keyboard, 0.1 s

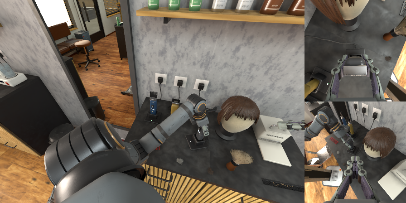R 471 375 281, -54 66 52, 79 19 59, 0. L 276 580 411, 41 91 7, 17 0 -99, 43. Camera 710, 0 68 74, 100 0 0

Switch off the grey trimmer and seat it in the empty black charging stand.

L> f2 x10
